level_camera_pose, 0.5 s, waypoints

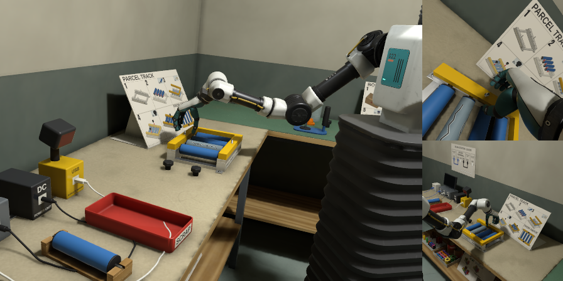R -61 392 1342, 0 100 0, -96 0 29, 51, tips 15 14 124, 21 80 126, 4 80 126, -13 80 122, -27 82 110. Base. Camera 479, 3 30 95, 99 -10 0
R485598586500600500404500529051t500500500i500500500m500500500r500500500l500500500 B500500500

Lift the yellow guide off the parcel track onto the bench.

R485604585500600500404500529050t500501500
